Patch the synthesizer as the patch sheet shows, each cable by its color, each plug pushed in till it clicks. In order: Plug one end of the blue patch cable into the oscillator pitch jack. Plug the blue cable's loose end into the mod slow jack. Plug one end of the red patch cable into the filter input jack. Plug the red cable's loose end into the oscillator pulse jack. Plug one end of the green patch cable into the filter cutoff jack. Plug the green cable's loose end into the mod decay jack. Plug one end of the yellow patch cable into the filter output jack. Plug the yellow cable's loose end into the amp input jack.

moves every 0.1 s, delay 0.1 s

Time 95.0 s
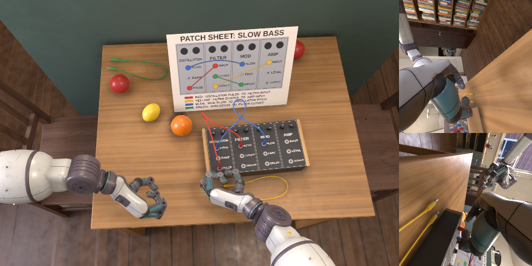C569 R513766318490541591401499489012t524536633i526581635m508554592e574678185 L468762300566564539449500586012t524465633i526419635m509445593e310714292

R503482465499500500500e510491461
R503480465e509490460
R503482468e507494462
R502488477e504497474
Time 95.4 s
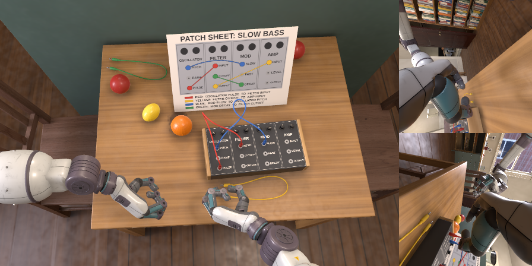C569 R515758303491541591401499490012t524536633i526581635m508554592e578675169 L468762300566564539449500586012t524465633i526419635m509445593e310713292

Re502496488
hold
R500502501
hold
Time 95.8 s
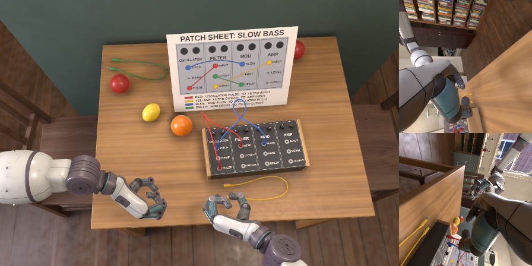C569 R515756299490542590401499490012t524536633i526581635m508554592e579674162 L468762300566564539449500586012t524465633i526419635m509445593e310714292

R498494502 L496495501
R492483508499501501500 L488485504
R488481512497505502500 L479476508500501500500
R488488511494511503500 L474470510500502500500
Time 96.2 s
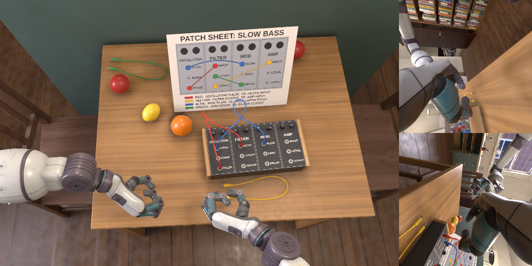C569 R514752301491542590400498491012t524536633i526581635m508554592e579672163 L465758301566564539449500586012t524465633i526419635m509445593e308712291

R490497508491515504500 L472468510500503500500e478484490
R492501506490516504500 L472466510500504500500e479482490
R493503506491516503500 L472465511500504500500
R492506506490516503500 L471466512499504500500
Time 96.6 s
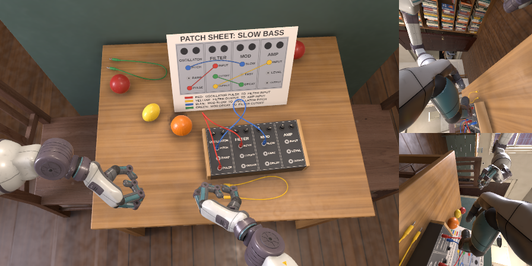C569 R510751304507554584401493513012t524536633i526581635m508554592e578670166 L453744305568564536453499588012t524465633i526419635m509445593e298706286

R492505507490516502500 L472467512499504500500
R492505508489516502500 L475470510
R493505508489516502500 L480475508500502500500
R492506507489515501500e494501524 L484480507e490489494
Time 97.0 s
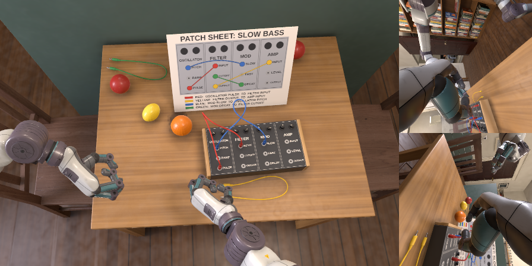C569 R508754307524567570407494537012t524536633i526581635m508554592e577672172 L441730310569564533457500590012t524465633i526419635m509445593e290701282

R493506507488515501500e492497527 L489487505
R493504508487514502500e490490530 L495493503
R493503509487514502500e487484531
R493503509487514502500e485481533
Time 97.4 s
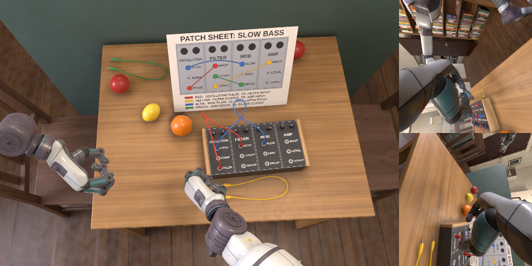C569 R505757309535579551417501556012t524536633i526581635m508554592e574671183 L437725311570564533458500591012t524465633i526419635m509445593e287697280

R494502509487513503500e483481533
R494500509486512504500e483480530
R495496510486512505500
R495496509486512506500
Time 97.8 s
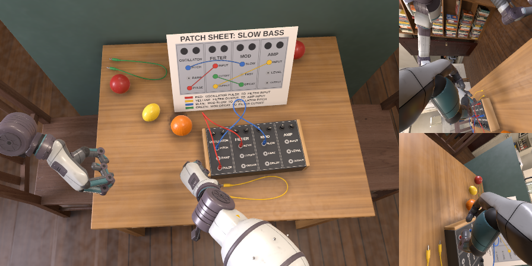C569 R503758312539588526429510570012t524536633i526581635m508554592e567663197 L437725311570564533458500591012t524465633i526419635m509445593e287697280

R495493510487511508500
R495490510487511509500
R496486509488511511500
R496482509490510513500
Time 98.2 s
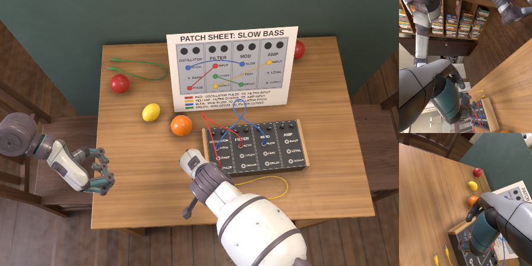C569 R500755315530595502440517578012t524536633i526581635m508554593e561658206 L437725311570564533458500591012t524465633i526419635m509445593e287697280

R497479509491510514500
R497476508493510514500e500502501
R497472508495510515500e503500495
R497470507497511516500
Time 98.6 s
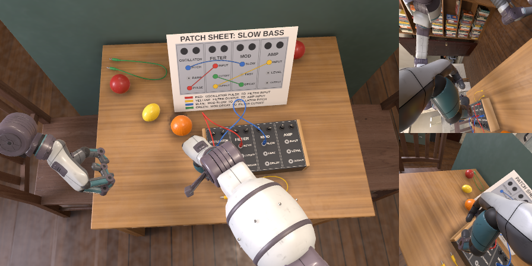C569 R497745318509599487449516585012t524536633i526581635m508554592e561659208 L437725311570564533458500591012t524465633i526419635m509445593e287697280

R498469507498511516500
R498467506500511515500
R497466506501512515500e507499487
R496466505501513515500e506495487
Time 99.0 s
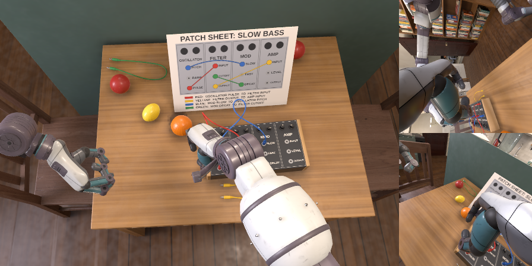C569 R495731321484598485461508592012t524536633i526581635m508554592e563660204 L437725311570564532458500591012t524465633i526419635m509445593e287697280

R496465506501513514500e505494488
R496463506502514513500e505493487
R496464506502514513500e505492486
R495464506501515513500e503489488
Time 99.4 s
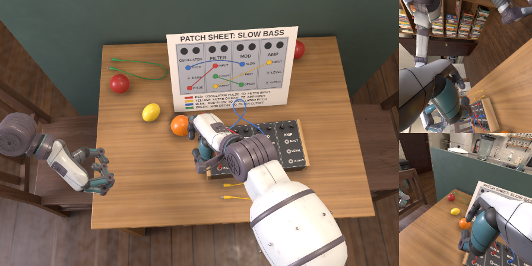C569 R492715324463592493480500598012t524536633i526581635m508554592e565657199 L437725311570564532458500591012t524465633i526419635m509445593e287698280

R494466506500514511500e500484491
R494470506499513510500e497483496
R493472508499510507500
R491476510499505503500
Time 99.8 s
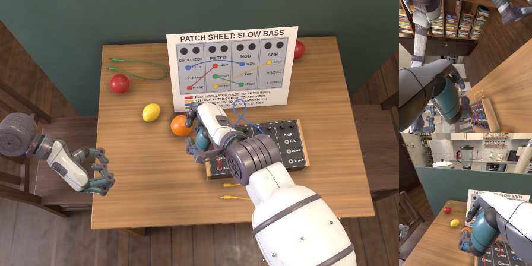C569 R489701327448585501501499600012t524536633i526581635m508554592e565651195 L437725311570564532458500591012t524465633i526419635m509445593e287697280

R492482509
R495492505
hold
hold
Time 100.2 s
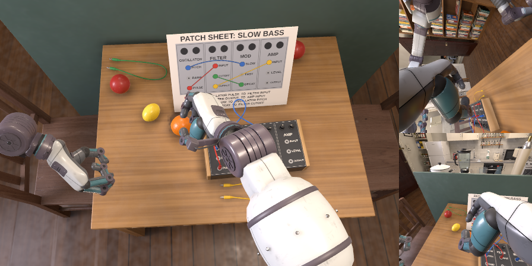C569 R486695330447585502503500600012t524536633i526581635m508554593e563647197 L437725311570564532458500591012t524465633i526419635m509445593e287697280

hold
hold
R500500500
B503503503
B507509508
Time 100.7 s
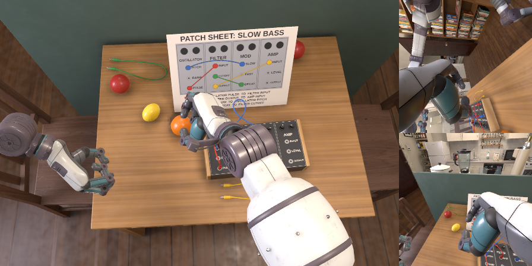C569 R486695329447585502503500600012t524536633i526581635m508554592e563647197 L437725311570564533458500591012t524465633i526419635m509445593e287697280

B512516514
B517522519
B522528524
B525532527
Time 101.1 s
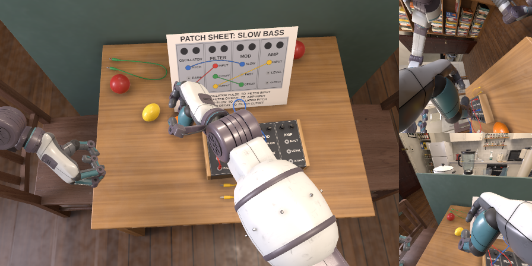C569 R477695339446584500499499600012t524536633i526581635m508554592e558647210 L428725318568564535454499589012t524465633i526419635m509445593e279697282

B526534530
B527535531
B528535531
B527535530
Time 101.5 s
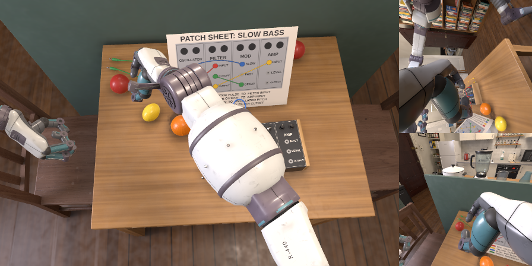C569 R450695361447585495490500600012t524536633i526581635m508554592e543647239 L404725337565564541447500585012t524465633i526419635m509445593e259697287

B525533528
B522529525
B518523521
B514518516
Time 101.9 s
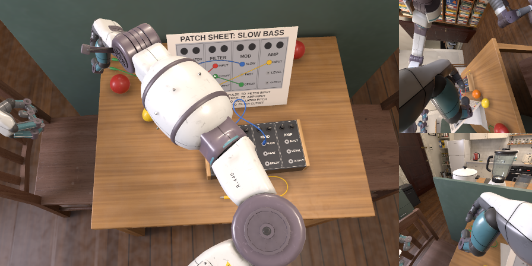C569 R423695380448585490482500598012t524536633i526581635m508554593e526647266 L379726352562564546440500580012t524465633i526419635m509445593e239697290

B510512511
hold
hold
hold
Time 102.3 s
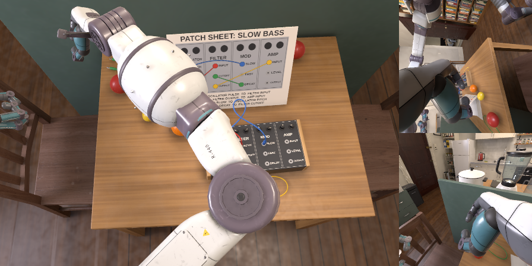C569 R412695387448585488478500598012t524536633i526581635m508554593e519647277 L369725357560564548437500578012t524465633i526419635m509445593e231698290

hold
hold
hold
hold
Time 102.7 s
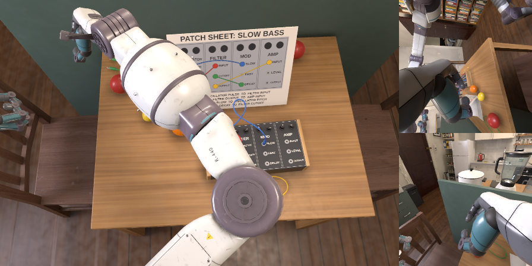C569 R413695386448585489479500598012t524536633i526581635m508554592e519647276 L370725356560564548437500578012t524465633i526419635m509445593e232697290

hold
hold
R499512507
R497526517
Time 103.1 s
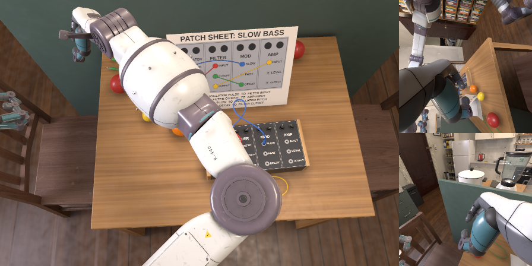C569 R413695386448585489479500598012t524536633i526581635m508554592e519647277 L370725357560564548437500578012t524465633i526419635m509445593e231697290

R496538524e489519520
R496542527e487520521
R497544527e487524521
R497544527e486526521
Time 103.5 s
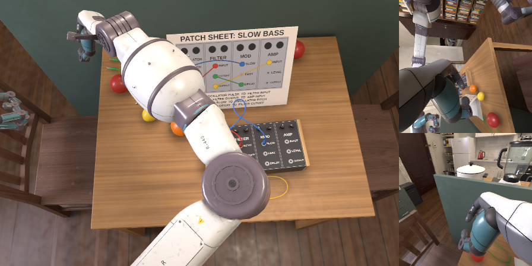C569 R411709395448585488478500598012t524536633i526581635m508554592e515655284 L369725357560564548437500578012t524465633i526419635m509445593e231698290

R497544527e484525521
R496546527
R496546528
R497545529e481531518
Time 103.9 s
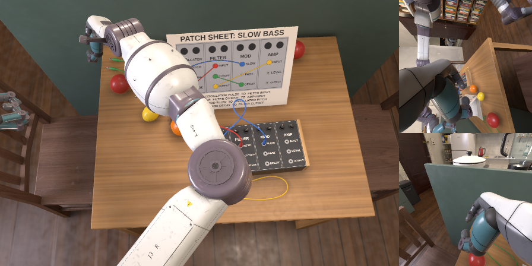C569 R410728407448584488478500598012t524536633i526581635m508554593e508667293 L369725357560564548437500578012t524465633i526419635m509445593e231698290

R498545527e479530518
R499545526
R501548524
R504548524
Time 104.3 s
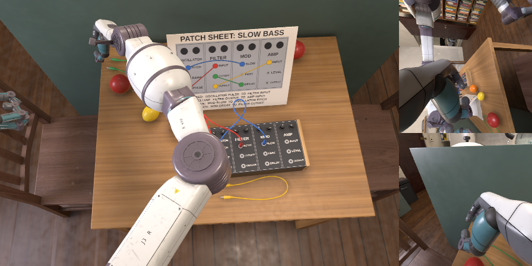C569 R409747419448584488478500598012t524536633i526581635m508554592e499682302 L369725357560564548437500578012t524465633i526419635m509445593e231697290

R506548522e477535512
R508547520
R509544517
R510540513500501499500
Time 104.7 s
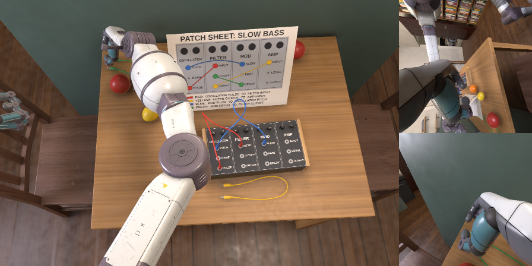C569 R411767428447584488478500598012t524536633i526581635m508554592e489698306 L369725357560564548437500578012t524465633i526419635m509445593e231697290

R510533510
R508525507
R505515503501501500500
hold
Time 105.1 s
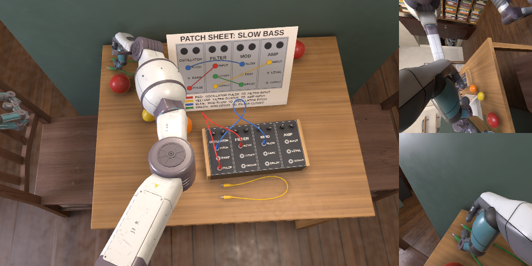C569 R415782433448584488478501598012t524536633i526581635m508554592e480710308 L369725357560564548437500578012t524465633i526419635m509445593e231697290

hold
hold
R498507506
R496515512
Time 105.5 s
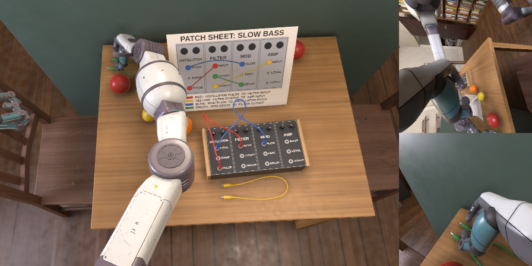C569 R415783433447584489479500598012t524536633i526581635m508554592e480711308 L369725357560564548437500578012t524465633i526419635m509445593e231697290

R495518509
R498515504500500499500e486505504
R500509501
hold
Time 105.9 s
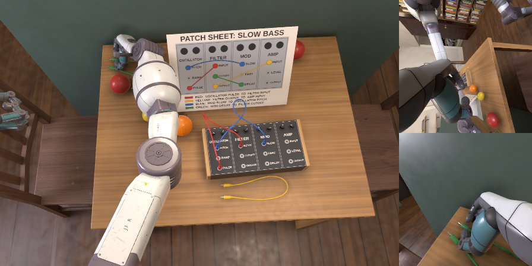C569 R413788437447584489479500598011t525536633i526581635m508554592e472715310 L369725357560564548437500578012t524465633i526419635m509445593e231697290

Rt499502499i501497499m500500499
Rt499505498i501494498m500499496
Rt499507498i501493498
Ri500496499m500500496
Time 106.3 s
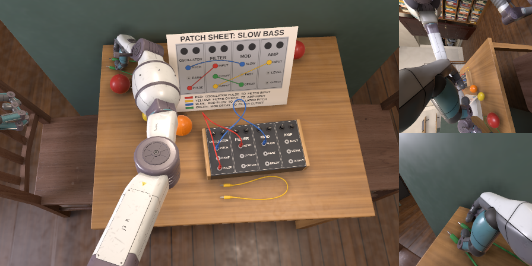C569 R414789437448585489479500598009t526537632i527578634m508554591e471715311 L369725356560564548437500578012t524465633i526419635m509445593e231697290

Rt498503500m500500496
Rm501500496
Rt498502501i500499501m501500496
Rm500500496
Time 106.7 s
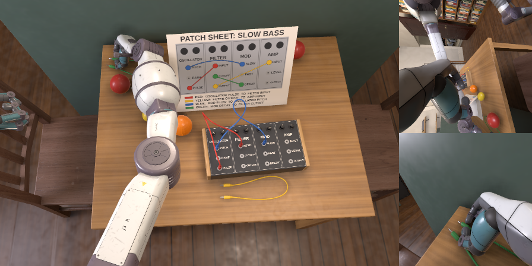C569 R414789437448585489479500598003t526541631i527574633m509554585e471715311 L369725356560564548437500578012t524465633i526419635m509445593e231697290

Rt498503501i500498501m500500496
Ri500498500m500501497
Rt498503500m500501498
Ri500498500m500502498
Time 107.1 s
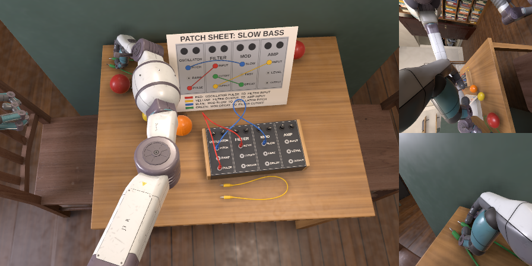C569 R414789437448585489479500598001t526542632i527573634m509554581e471715311 L369725356560564548437500578012t524465633i526419635m509445593e231697290

Rt498503500
hold
hold
Rt498503500i500498500
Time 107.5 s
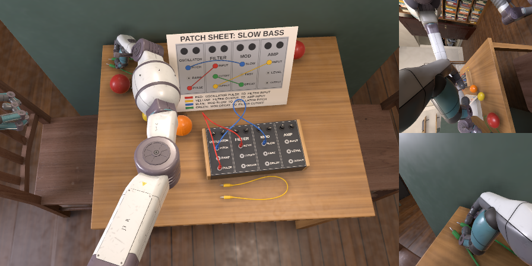C569 R414789437448585489479500598000t526543632i527571634m509556579e471715311 L369725356560564548437500578012t524465633i526419635m509445593e231697290

Rt499504499
R500501500t500510496i502492496m500499502
R500495500t501517492i503485491
R499485500t502520490i504482489m500500501
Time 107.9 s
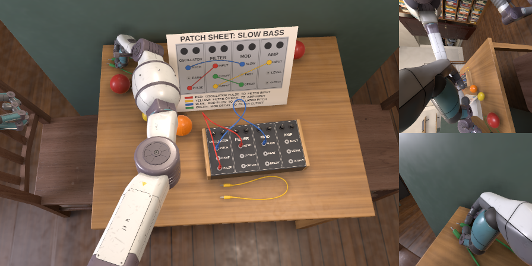C569 R414789437448585489479500598000t526545631i527570634m509556579e471715311 L369725357560564548437500578012t524465633i526419635m509445593e231697290

R500476500m500501499
R500466499t502515493i502485492m500501498
R498459498t501512494i502488493m500501498e517472499
R497453497t501509496i499490495m500500498e518467499
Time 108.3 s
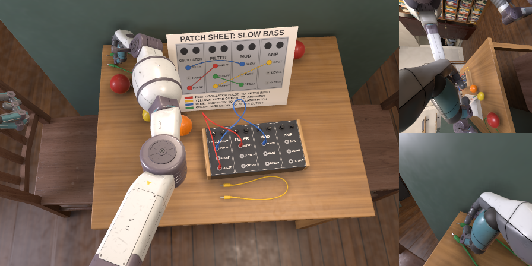C569 R414780437448585489479500598000t525547632i530570635m509556579e476709310 L369725357560564548437500578012t524465633i526419635m509445593e231697290

R498451496t502510495m500500499e518467497
R498450495t503512493i502488493e516469497
R497449495499499501500t503515492i503486491m500500501e512471497
R497450495499498502500t503512494i503488493e508474499
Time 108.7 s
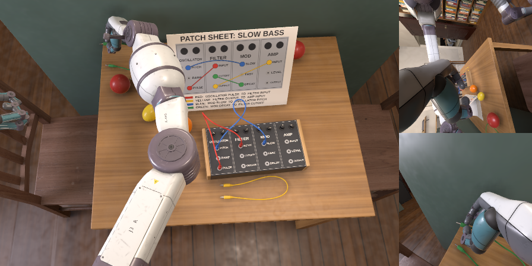C569 R412759435448585489479500598000t523547632i527570635m509556578e484695309 L369725357560564548437500578012t524465633i526419635m509445593e231698290

R497451495499497502500t503514492i503486491e506476498
R497451495499497502500t503512494i502488493m500500499e505477498
R498450496499497503500t502509495i499491495e503479499
R497450495498497503500t502508496i497492496e500478500
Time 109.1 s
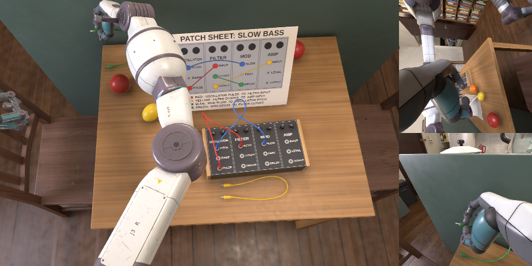C569 R411737433447584487476500597000t524547633i532570635m509556578e487684308 L369725357560564548437500578012t524465633i526419635m509445593e231697290

R497450495498497502500i499492495
R497450495499496502500m500500501
R497452495499496502500
R498451492498497503500e499479499
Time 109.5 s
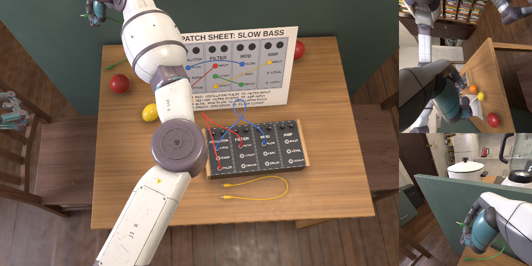C569 R410716430445581483472501596000t524546633i527570635m509556578e488675308 L369725357560564548437500578012t524465633i526419635m509445593e231697290

R500452487498497503500e504476495
R502455481499496503500t502509495e512479490
R503456475499496503500
R506467468498496502500i502491495
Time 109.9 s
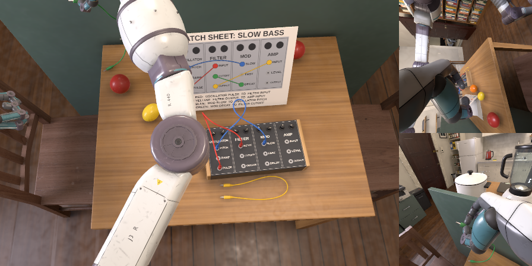C569 R410694425442579479467501594000t524546633i527570635m509556578e490665305 L369725357560564548437500578012t524465633i526419635m509445593e231697290

R508468463498496503500t502511494i502489494
R510477458498496503500t502514493i502487492e533492476
R511483455498496503500t503516491i503485490e535494472
R511489453498496503500t504518490i504483489e535498471
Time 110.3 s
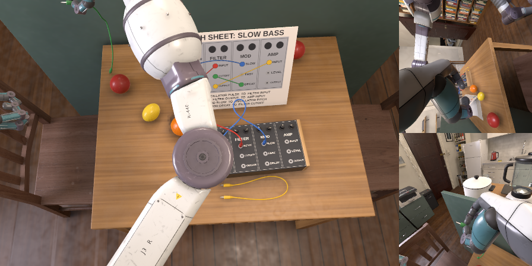C569 R413682409441577474462502593000t523546632i527570635m509556578e502661297 L369725357560564548437500578012t524465633i526419635m509445593e231697290

R512493453498496503500t504520489i504481488e535503469
R513495452498496503500e533506470
R513497452498495503500e531507469
R512496452498495504500i504481487e529505468
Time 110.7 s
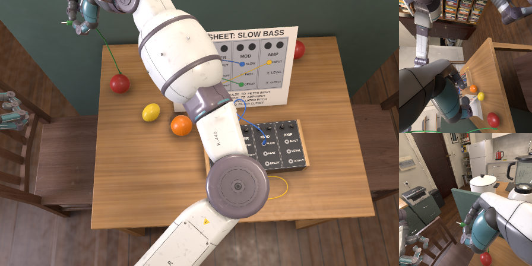C569 R418677388440574470458502591000t524547633i528570635m509556578e517661283 L369725357560564548437500578012t524465633i526419635m509445593e231697290

R512495452498496503500
R512496452497496503500
R512496452497496503500
R513496453498496503500e522506467
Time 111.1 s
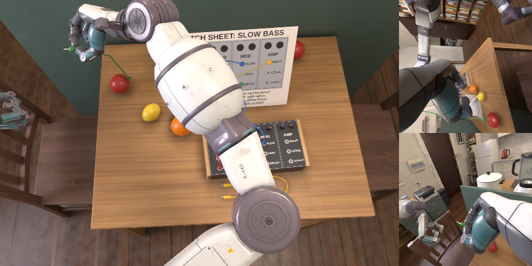C569 R423675367438571465453502588000t524547633i527570635m509556578e529663269 L369725357560564548437500578012t524465633i526419635m509445593e231697290

R513496452498496503500e521504465
R513495452498496503500e519506466
R512496452498495503500e518506465
R512496452498496502500e517507464
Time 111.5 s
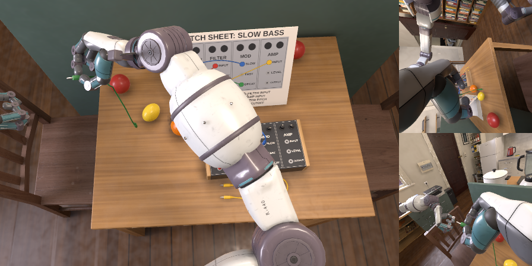C569 R428673347437567461449501586000t524547633i527570635m509556578e539665254 L369725357560564548437500578012t524465633i526419635m509445593e231698290

R512495452498496502500e516508463
R513496452498496502500e514510464
R513496452498496502500e513509462
R512495453498496503500e512507460
